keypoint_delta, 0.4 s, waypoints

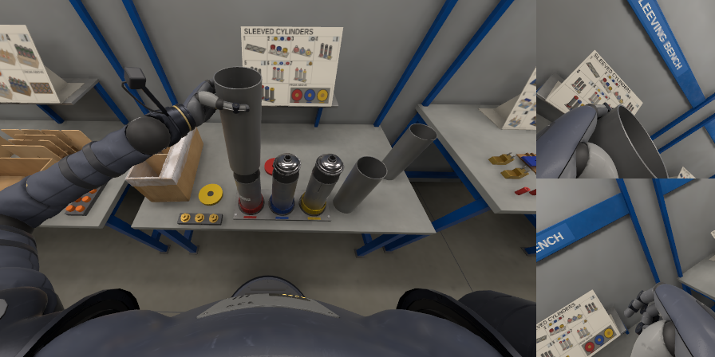R 361 35 375, -61 50 61, 71 0 71, 38, tips 15 10 125, 15 83 125, 6 44 74, -10 40 66, -22 39 60. L -62 228 410, 99 0 17, 17 0 -99, 96, tips 5 6 122, 18 -112 118, 2 -110 123, -12 -111 118, -29 -117 92. Base. Head 0 55. Camera 1505, 0 82 57, 100 0 0

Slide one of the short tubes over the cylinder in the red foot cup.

R501499497496500498502500504t500500500i500499500m500500500r500500499l500500500 L489642491498493510501487490t510464502i502515505m502512501r500503501l500501501 B500500500
